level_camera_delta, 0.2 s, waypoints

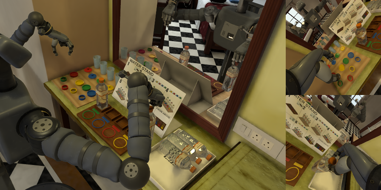R 81 692 789, 0 100 0, 71 0 70, 12, tips 15 29 124, 15 66 125, 7 45 63, -10 43 56, -22 41 51. L -394 688 1211, 0 100 0, -94 0 -33, 53, tips 15 -13 124, 24 -80 125, 6 -81 125, -10 -40 66, -22 -39 60. Base. Camera 966, 5 62 79, 100 -7 0

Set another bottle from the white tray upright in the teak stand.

R465499541500500500488t502518495i503482495m500500500r500500500l500500500 L500500500500500500499t500500500i500500500m500500500r500500499l500500500 B500500500
